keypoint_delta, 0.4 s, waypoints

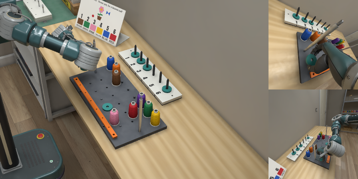R -226 1253 1584, -1 100 0, 99 1 -11, 43, tips 15 16 124, 24 73 126, 6 76 125, -10 40 59, -21 40 54. Base. Camera 2140, 2 67 75, 100 -2 0

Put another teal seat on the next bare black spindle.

R561454470515500496486499500t500508499i500496499m500496499r499502497l500502497 B500500500
